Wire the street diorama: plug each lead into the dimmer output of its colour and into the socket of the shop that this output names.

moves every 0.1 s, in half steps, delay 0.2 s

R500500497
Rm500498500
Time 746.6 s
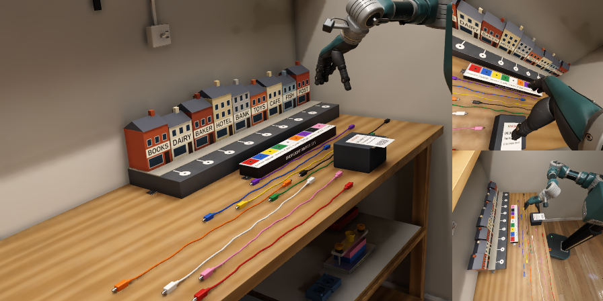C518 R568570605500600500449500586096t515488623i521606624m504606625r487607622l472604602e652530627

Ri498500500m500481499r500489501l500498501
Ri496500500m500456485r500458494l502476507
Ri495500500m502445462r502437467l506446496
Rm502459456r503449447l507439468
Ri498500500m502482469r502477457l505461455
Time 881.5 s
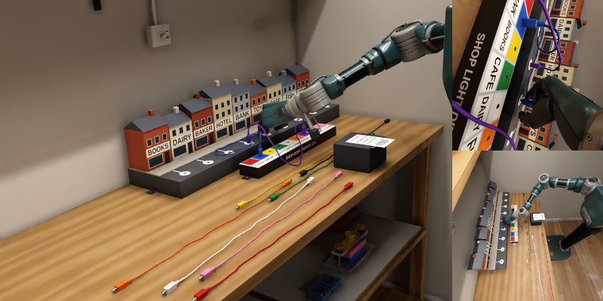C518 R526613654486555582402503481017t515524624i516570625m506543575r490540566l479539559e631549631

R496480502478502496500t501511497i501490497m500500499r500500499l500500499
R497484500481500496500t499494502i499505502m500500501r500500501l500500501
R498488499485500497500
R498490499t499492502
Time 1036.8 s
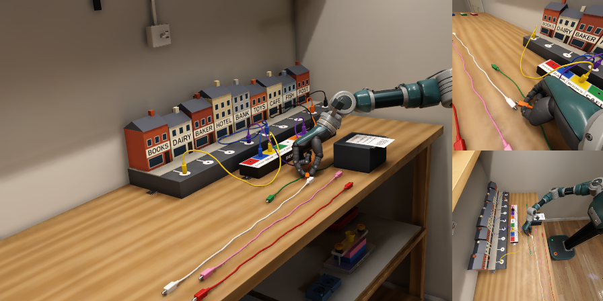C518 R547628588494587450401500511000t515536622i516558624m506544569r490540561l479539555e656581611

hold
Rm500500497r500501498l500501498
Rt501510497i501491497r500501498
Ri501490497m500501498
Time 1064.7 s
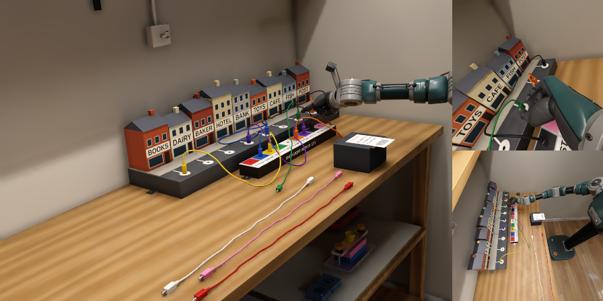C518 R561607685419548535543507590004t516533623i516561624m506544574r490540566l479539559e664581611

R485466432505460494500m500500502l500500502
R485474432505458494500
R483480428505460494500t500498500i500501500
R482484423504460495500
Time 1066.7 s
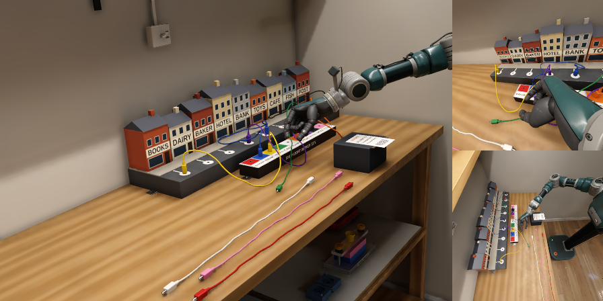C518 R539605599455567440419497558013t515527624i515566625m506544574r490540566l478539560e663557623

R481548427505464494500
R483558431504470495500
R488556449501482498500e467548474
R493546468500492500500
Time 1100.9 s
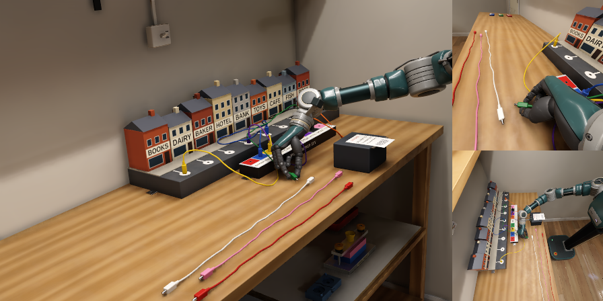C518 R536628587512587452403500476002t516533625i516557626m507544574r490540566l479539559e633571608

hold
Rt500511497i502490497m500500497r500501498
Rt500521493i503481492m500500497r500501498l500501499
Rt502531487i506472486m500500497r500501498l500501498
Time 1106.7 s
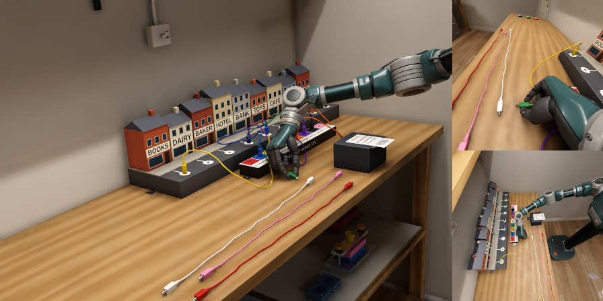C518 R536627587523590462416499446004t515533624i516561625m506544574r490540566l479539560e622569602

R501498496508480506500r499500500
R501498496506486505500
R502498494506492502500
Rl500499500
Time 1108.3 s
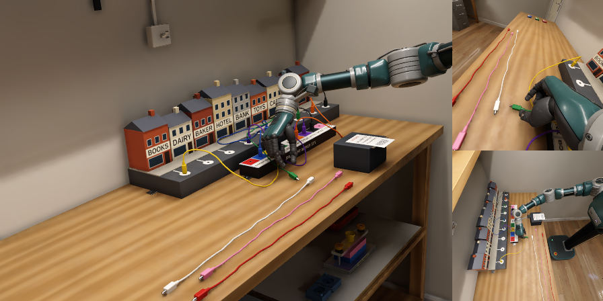C518 R534619589522593471420500440013t515528624i515566625m506544574r490540566l479539560e620563604

hold
hold
R507510490502494501500t500503500i500498500
R512520484505488504500t501513497i502488497m500500498r500500498l500500498
R513526482505486504500t500504499i500497499m500499500r499500500l501500500
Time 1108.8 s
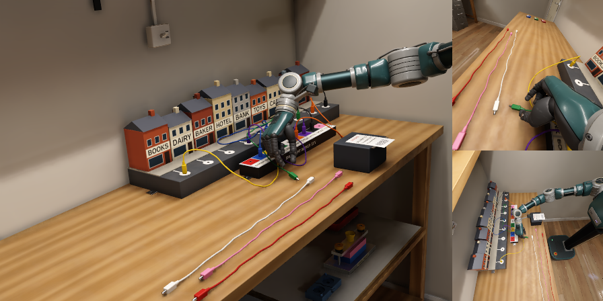C518 R534619590522593471420500439012t515528624i515566625m506544574r490540566l479539560e620563604

R509524487505488504500t501513496i502488496m500500498r500500498l500500498
R506526492t499494502i499505502m500500501r500500501l500500501
R504524495
R502514497
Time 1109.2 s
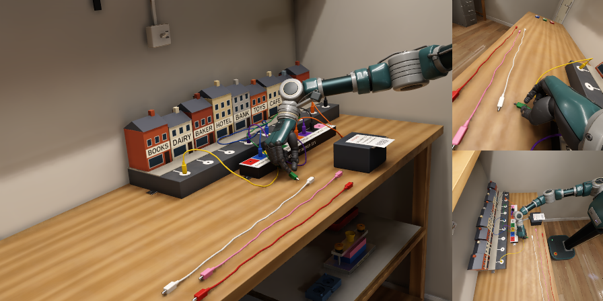C518 R536624587522595476426500432000t516538622i517556623m506543573r490540565l479539558e621565603

Rm500500501
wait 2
R501500496t500507500i500495500
hold
Rt501507500i501494500
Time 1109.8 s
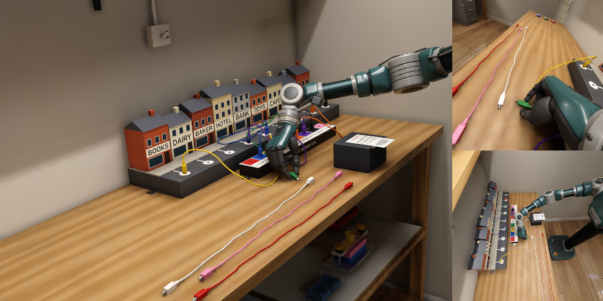C518 R536627587522595476426500432009t515530625i515563626m506543574r490540566l478539560e620567602

Rt500504500i500496500
Rt501512496i502488496m500500499r500500499l500500499
Rt502523490i504477490m500500497r500500497l501500497
Rt504531485i506470484
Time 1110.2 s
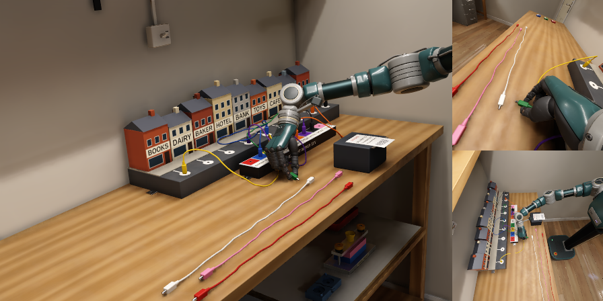C518 R536627587522595476426500432001t515535625i516559626m506543574r490540566l478539560e620567602

Rm500500497r500500497
Rt506530486i502470484m500500497r500500497l501500498
Rm500500497l500500498
Rm500500497r500500497l500500498
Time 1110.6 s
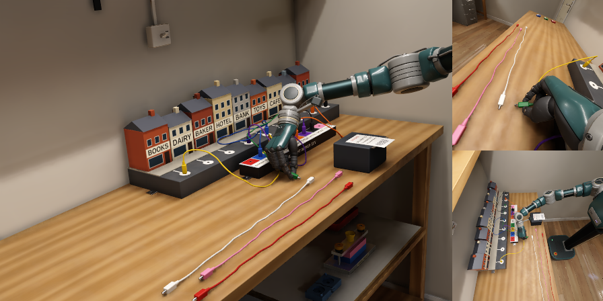C518 R536627587522595476426500432000t510538624i518557625m506544571r490540563l479539557e620567602

Rm500500497r500500497l500500498
hold
Rt508522491i503479490m500500501r500500501l501500500
Rt506505498i500494497m500500505l500500503
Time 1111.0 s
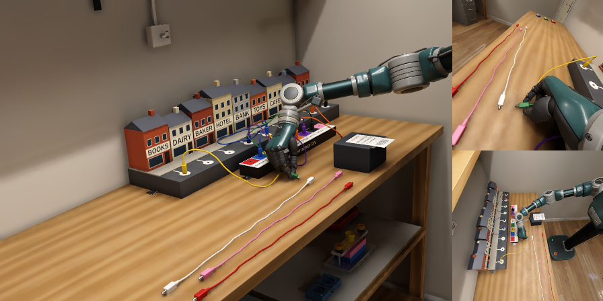C518 R536627587522595476426500432000t510538624i517557625m506544568r491540559l479539554e620567602

Rt506494500i499506500r499501505
Rt505493500i499507500m500501504
Rt503493500i499507500m500500502r500500504l500500502
Ri499504500m500500502r500500502
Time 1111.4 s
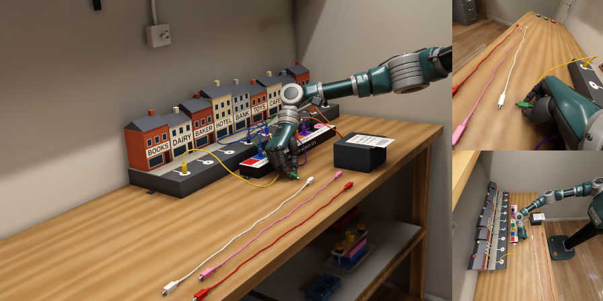C518 R536627587522595476426500432001t513535624i516559625m507544571r490540561l479539556e620567602

Rt500499500i500501500r500500502l500500502
hold
hold
Rl501500501
hold
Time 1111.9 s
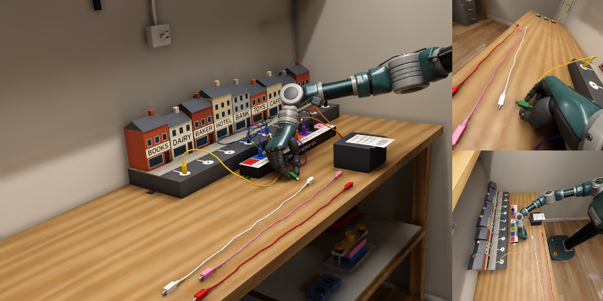C518 R536627587522595476426500432010t515529624i515564625m507544574r490541566l479539559e620567602

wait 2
R502498497500494500500t500504500i500497500
R504498498500490500500
Ri500496500
Rt499503500i500496500
Rt499503500i500496500
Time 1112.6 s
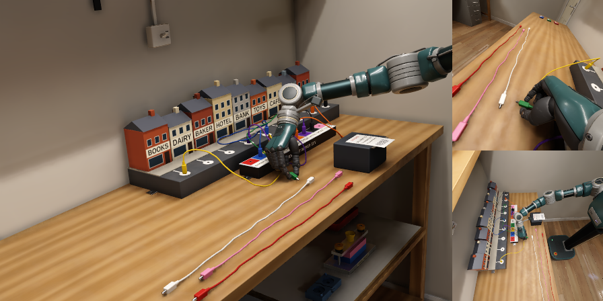C518 R536627587523595477429500429005t516533624i516562625m507544574r490541566l479539559e619567601

Ri501496500
Rt500499500i500499500
Rt501504499i501495499m500500499r500500499l500500499
Ri501495498m500500497r500500497l500500497
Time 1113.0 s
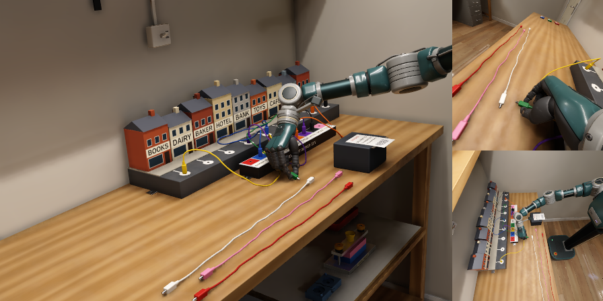C518 R537627587523595477429500429002t515534624i516559626m507544574r490541566l479539559e619567601

Rt501506498i501495498
Rt501506498m500500497r500500497l500500497
Rm500500497r500500497l500500498
Rt501507498i501493498m500500497l500501498
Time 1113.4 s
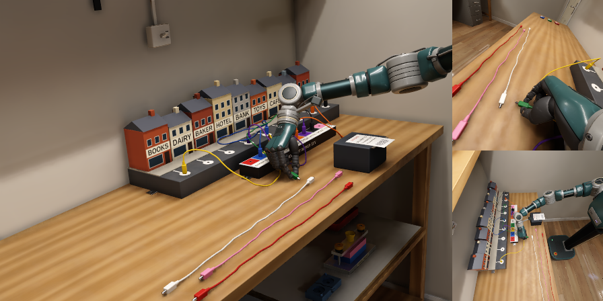C518 R537627587523595477429500429001t515535624i516558625m507544571r490541563l479539557e619567601

Rt501512497i502487496m500500497r500501498
Rt502517494i503482493m500500497r500501497l501501498
Rt502518494m500500497l501501498
Rm500500497r500501497l500501498
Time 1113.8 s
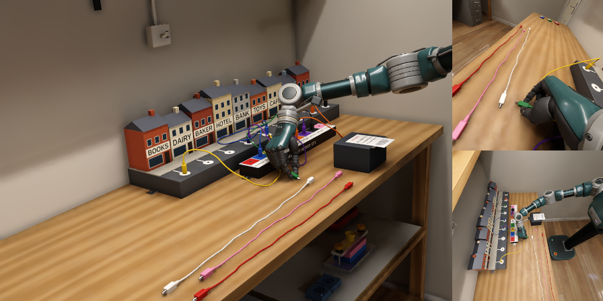C518 R537627587523595477429500429000t515535624i516557625m507544567r490541560l478540554e619567601

Rl500501498
Rm500501498r500501498
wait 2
R501478498502498504500
R503458500506496509500
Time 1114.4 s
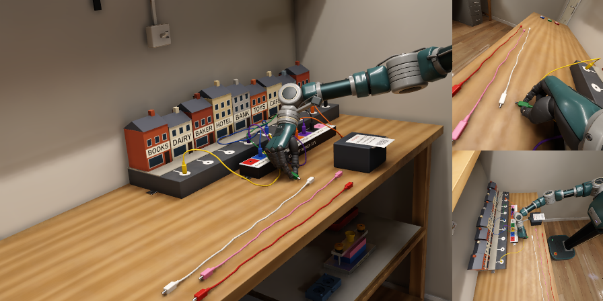C518 R537627587523595477429500429000t515536624i517557625m507545563r490542557l478542551e619567601

R504448505511494518500e530480534
R506450509514490525500e537480537
R505450516515488531500
R505450524515488531500
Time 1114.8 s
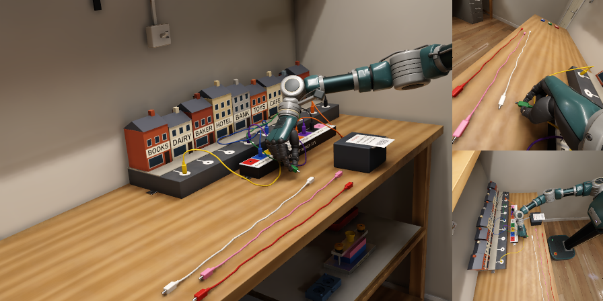C518 R536620588517597482431498427000t515536624i517557625m507545563r490542556l478542551e623564606

R504454532517488532500
R505458538517488532500
R504464545517488532500t504517493r499501499
R504468550515488531500
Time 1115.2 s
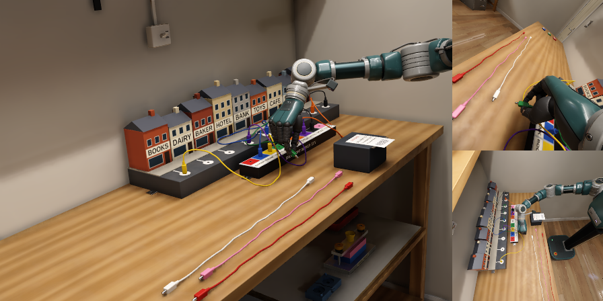C518 R537611594496600494439493421000t515536624i517557625m507545563r490542556l478542551e632561613

R502472551515490531500
R502478551518488530500
R503484554518488530500e529498511
R502488556517488532500e527504507
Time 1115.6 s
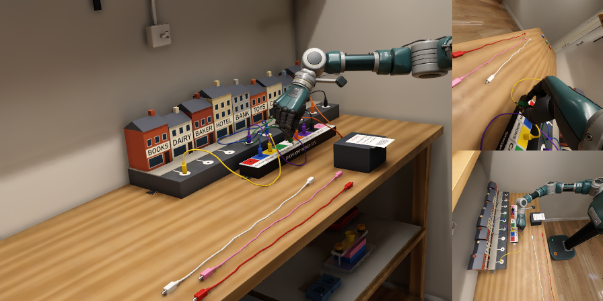C518 R536604605474597504448489415000t516536624i517557625m507545563r490543556l478542551e640561616

R502494556517490532500
R501502553517490532500
R499508549518488530500
R499514546518488530500
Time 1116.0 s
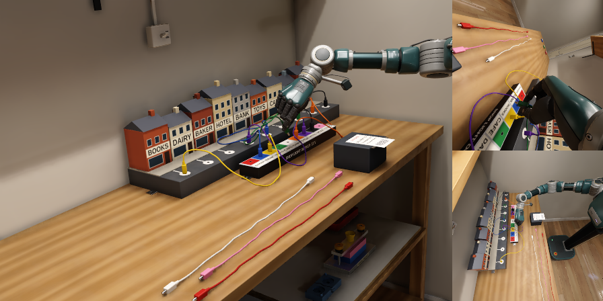C518 R536601617453587512457490410000t516536623i517557625m507545563r490543556l478542551e646562618

R499522539518488533500
R499530532518488533500
R498534523516488529500
R495536516516490526500
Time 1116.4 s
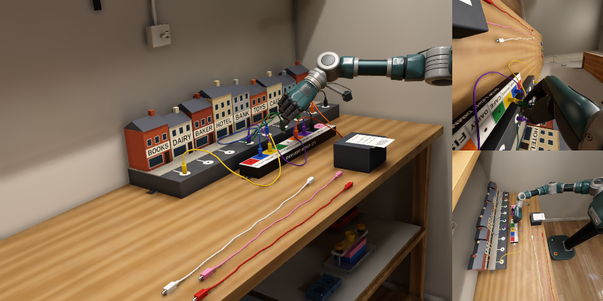C518 R535603627434573517467492406000t516536623i517557625m507545563r490543556l478542551e650568617

R496532509512492521500
R498524503508494516500
R500510500506498509500
hold
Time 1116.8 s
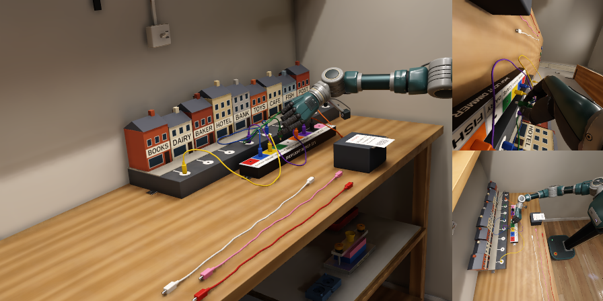C518 R534610632420557519475497403000t516536623i517557625m507545563r490543556l478542551e650575613

R501498496
R501500496
hold
hold
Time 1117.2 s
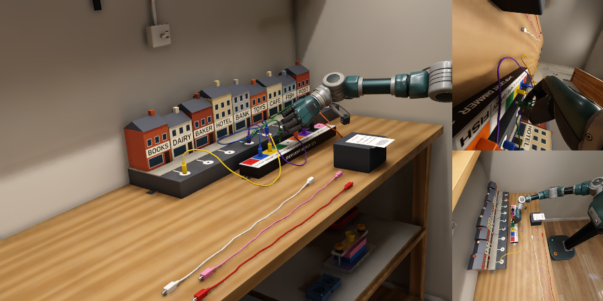C518 R534612632418553519476498403000t516536623i517557625m507545563r490543556l478542551e650577612

hold
hold
hold
R500496497
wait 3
R498506496500498503500
R496516495499500504500
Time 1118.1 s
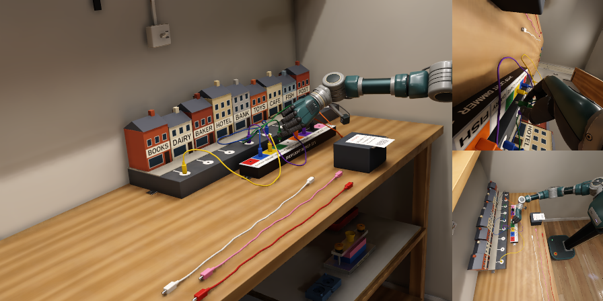C518 R534612632418553519476498403000t516536623i517557625m507545563r490543556l478542551e650577612

R498520496499500504500
R500514500
R499510502
R499510502
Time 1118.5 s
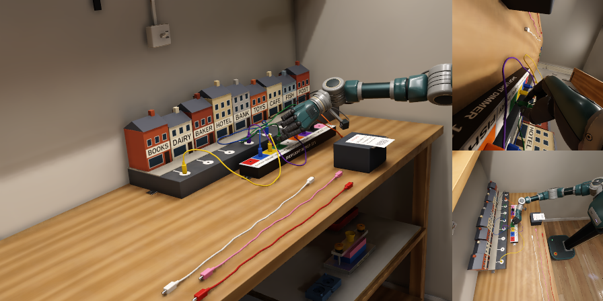C518 R533615632416551519477497403000t516536623i517557625m507545563r490543556l478542551e649578610

hold
hold
hold
hold
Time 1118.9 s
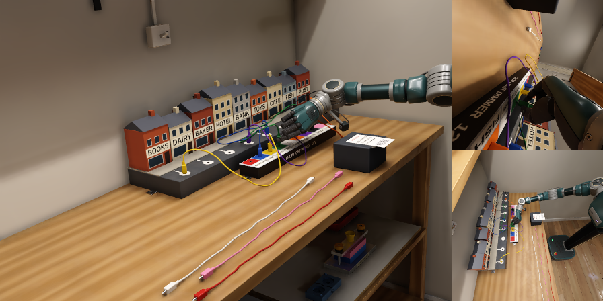C518 R533616632416551518477497403000t516536623i517558625m507545563r490543556l478542551e648579610

Rt504516495
hold
hold
R502510501506500499500t505525490i504475488e502496504
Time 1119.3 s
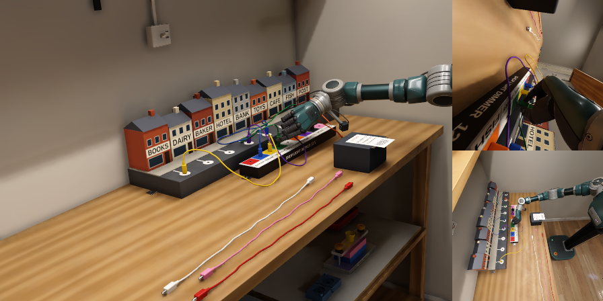C518 R533616632416551518477497403000t516536623i517558625m507545563r490543556l478542551e648579610

R502514501510500500500t506528488i505472486
R500516503510500500500t506528487i505471485
R500518503
R500518503501502498500
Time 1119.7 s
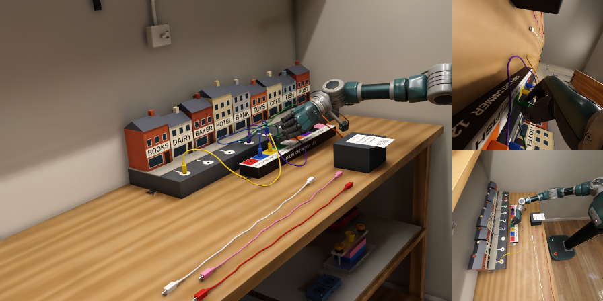C518 R533616632415549520477501403000t515537624i516558625m507545563r490543556l478542551e648578610

hold
hold
R504512498502500504500t506529486i506469484
R505506494504500508500t507530485i507468483
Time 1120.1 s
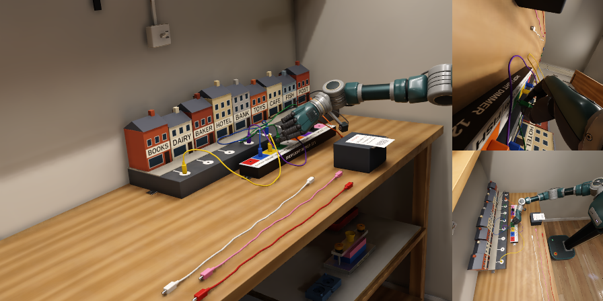C518 R533616633415549521477501403000t515537623i516558625m507545563r490543556l478542551e648579610

Rt507531485
hold
R502512501502500501500
R500520503
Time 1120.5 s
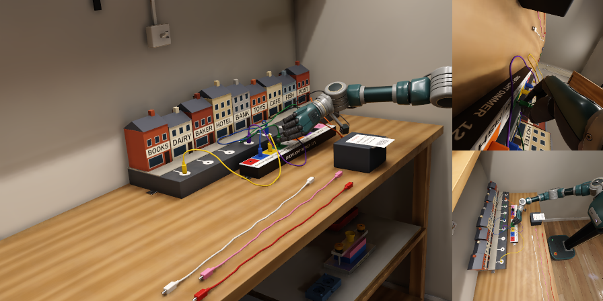C518 R533616632413545521477502403000t516537624i516558625m507545563r490543556l478542551e650580610

R502522504500502507500
R505524504500502510500
R500522503499500494500
R493510503499500477500
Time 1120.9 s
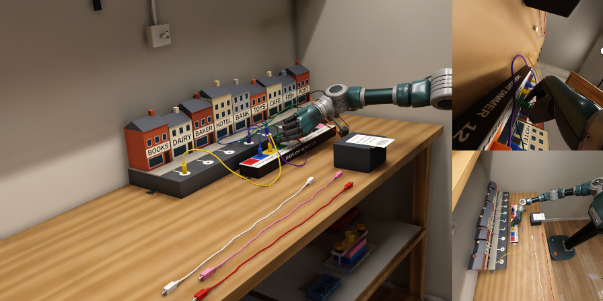C518 R533617632411541522477500403000t515538624i516558625m507545563r490543556l478542551e650582609

R498504503500500483500t503530485i507467482
R504508501503502502500
hold
hold
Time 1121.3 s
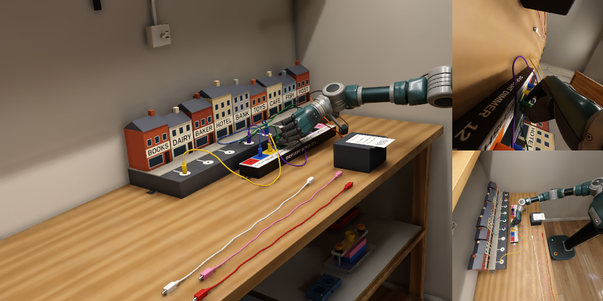C518 R533618632414547520478501403000t518538624i516558625m507545563r490543556l478542551e648580609

hold
R502514501
R502518501t502529486
R502520501
R503520502
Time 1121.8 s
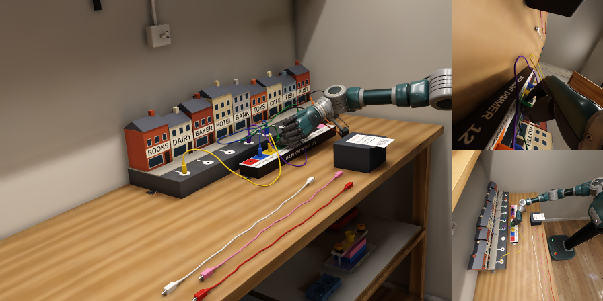C518 R533618632413544521477502403000t518538624i516558625m507545563r490543556l478542551e649582608

R503520502
hold
hold
hold
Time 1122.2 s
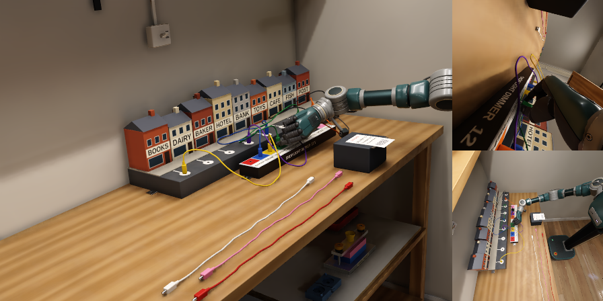C518 R533619632413544521477501403000t516538623i516558625m507545563r490543556l478542551e649582608

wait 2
R503508500
R502498497
R502494497
R504492495
R504492495
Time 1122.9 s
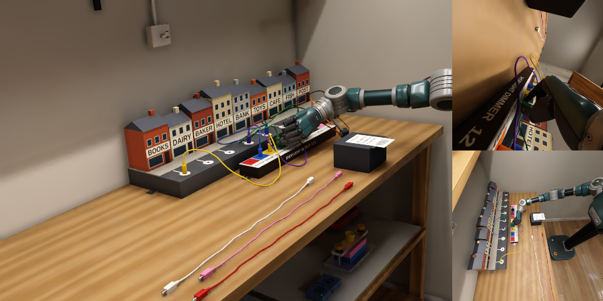C518 R533618632413545522477501403000t516538623i516558625m507545563r490543556l478542551e650582608

hold
Rt502528486
hold
hold
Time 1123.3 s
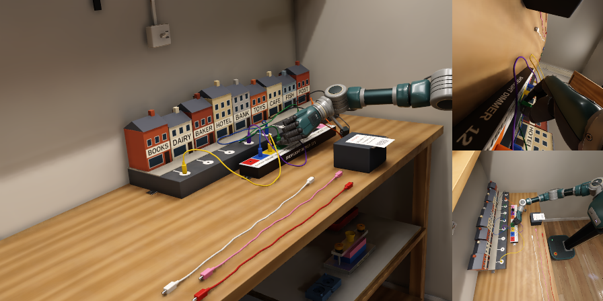C518 R533618632413545522476502403000t517538624i516558625m507545563r490543556l478542551e651582609

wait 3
R500498497
Rt500522491i505474488
Rt500508498i502491497
Rt500499500i500501500
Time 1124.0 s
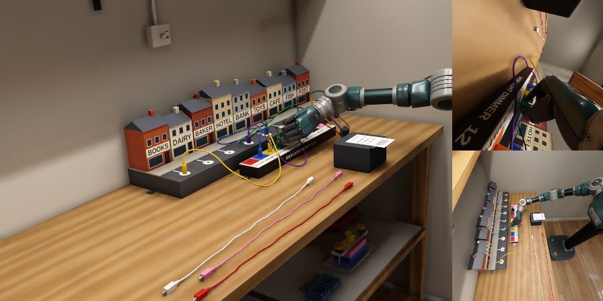C518 R533618632413545522476502403000t517537624i516558625m507545563r490543556l478542551e651582609

Rt500499500
Rt500499500i499502500
Rt500498500i499502500
Rt500494500i499505500m500500502r500499501l500499501
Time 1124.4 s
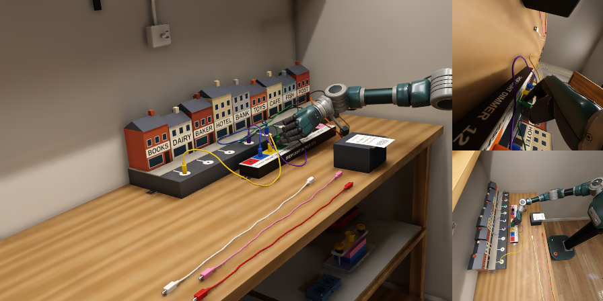C518 R533617632413545522476502403003t517535624i516560626m507545563r490543556l478542551e651582609

Rt499491500i499508500m500501504r500500503l500500503
Ri500507500m500500505r500499504l501498505
Rm499498507r501497504l500499503
Rt499498500r500498505l501497504
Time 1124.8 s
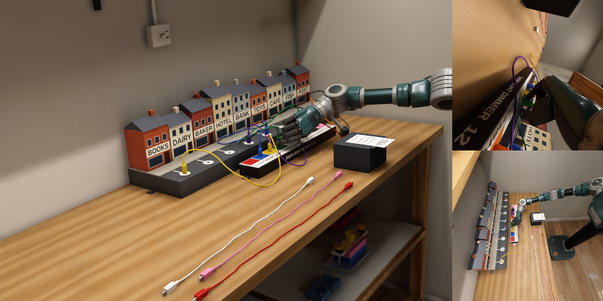C518 R533618632413545522476502403013t516528624i515567626m507546566r490542558l478541553e650582609

Rm500499504r500500504
Rm500500502r500501503l501499503
Rm500500502r500500502
Rt500502500i500497499m500500502r500499502l500501502
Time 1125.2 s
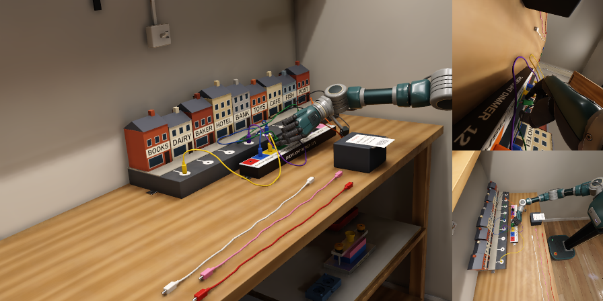C518 R533618632413545522476502403016t515525624i515570626m506543572r490541564l479538558e650582609

R500496497499500492500t501508499i501490498m500500501r500500501l500501500
R500492497496500482500t500502500i500497500r500500501l500500501
R497490498494500471500t501508498i501492498r500500499l500500499e471458519
R497490498493500465500t499497501i499503501r500500501l500500501e464450519
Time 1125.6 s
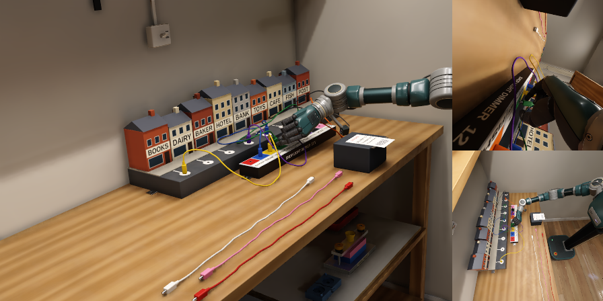C518 R533617632415548521477502403009t516529624i516564625m506543574r490540566l479539559e650581609

R496488499493502463500
R494490498491502461500i499504501r500500501
R494490498491500461500
R494490498491500461500
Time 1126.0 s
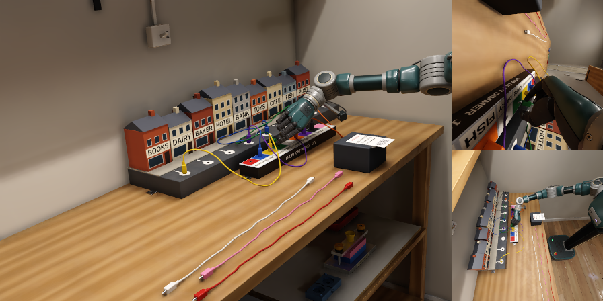C518 R533616632430568519476502403011t515528625i515566626m506543574r490540566l478539560e644572613

R493490500491500461500
R494490498491502464500
R494492498494502471500
R497494498496500478500
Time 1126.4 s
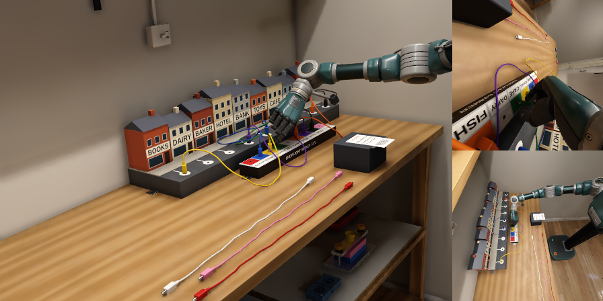C518 R532615632451586513477501403013t515527625i515566625m506543574r490540566l478539560e630562611

hold
R502496494501500496500
hold
hold
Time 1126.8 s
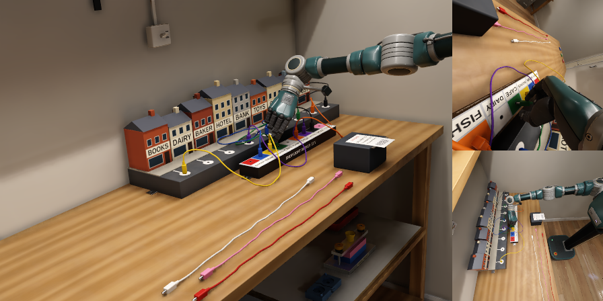C518 R531615632462592510477502403013t515527625i515566625m506543574r490540566l478539560e615554603

hold
hold
hold
hold
